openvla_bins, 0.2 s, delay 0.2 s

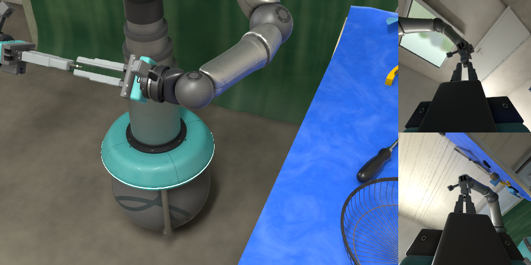R -258 -132 1048, 93 24 -28, 32 -20 93, 6. L -223 -125 1039, -94 -22 27, -24 97 -6, 13. Camera 823, -2 -73 -68

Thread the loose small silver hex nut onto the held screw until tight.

128 128 128 127 129 128 0 128 128 128 128 128 127 43
